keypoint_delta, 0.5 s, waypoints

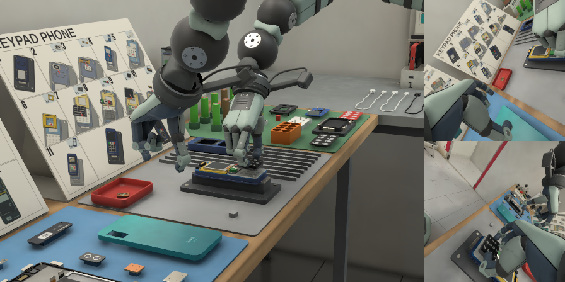R 59 303 914, 8 100 -4, -44 0 -90, 18, tips 14 18 91, 14 60 92, 6 37 57, -8 35 51. L -74 256 787, 0 100 0, 69 0 -72, 40, tips 13 -3 97, 13 -76 98, 5 -36 62, -8 -34 55. Base. Camera 354, -1 28 96, 100 2 0

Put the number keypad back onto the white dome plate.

R500500502494500487506500513t500503499i500497498m500500500r500500500 L500500501t500500500i500500499m500500500r500500500
